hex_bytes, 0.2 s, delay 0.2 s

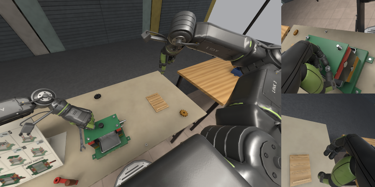R 112 266 422, -1 100 1, 12 -1 99, 38, tips 15 21 124, 23 74 125, 6 73 125, -10 40 66, -21 39 59. L -267 467 193, 0 100 -1, -99 0 16, 4, tips 18 -33 106, 18 -61 108, 6 -43 74, -10 -41 65, -21 -39 60. Base. Head -28 47. Camera 1422, 0 73 68, 100 0 0

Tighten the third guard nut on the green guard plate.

7FB80B8058008008009B18008008008008008008008008008008008008008008007F77FC80180280E7DCF837FF80F7FB8067FD7EB800800800800800800800800800800800800800800
